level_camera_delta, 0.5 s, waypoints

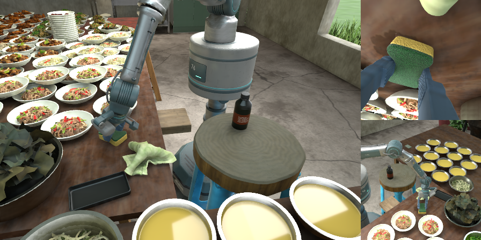R -268 548 680, -41 88 24, -49 1 -87, 46. Camera 1325, 1 57 82, 100 -1 0

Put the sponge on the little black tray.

R505494501499500500499
